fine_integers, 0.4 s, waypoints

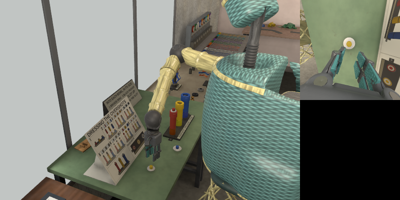R 459 52 82, 0 -1 -100, 100 -9 0, 36. Base. Camera -237 1031 1064, 52 -71 -47, -81 -59 0
45892,5184,8177,23087,21139,-117,3640,0,0,0

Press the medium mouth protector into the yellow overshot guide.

45156,8269,6207,23104,21122,-119,3641,-3,1,-4
